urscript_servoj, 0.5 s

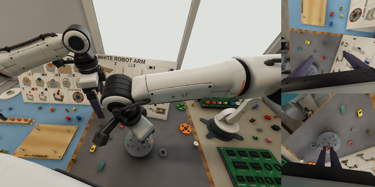R joints 102 -9 -98 100 -88 88 -42, 325 85 100, 17 -10 -98, 50 87 0, 17. L joints 83 63 -70 119 94 -103 -5, 390 280 149, 0 0 -100, 87 50 0, 128. Torso joints 324. Base. Head 18 44. Camera 149 25 497, 69 22 -69, 31 -95 0
servoj([1.7795, -0.1499, -1.7043, 1.7517, -1.5307, 1.5287, -0.7347]) # right
rq_move(222) # right
servoj([1.4496, 1.0992, -1.2234, 2.0686, 1.6341, -1.8064, -0.0816]) # left
rq_move(0) # left
set_torso([0.324])
set_base([0.000, 0.000, 0.0000])
set_head([0.3127, 0.7603])

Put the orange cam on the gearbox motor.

servoj([1.7272, -0.1640, -1.7711, 1.7485, -1.5919, 1.4786, -0.7153]) # right
rq_move(255) # right
set_head([0.3112, 0.7603])
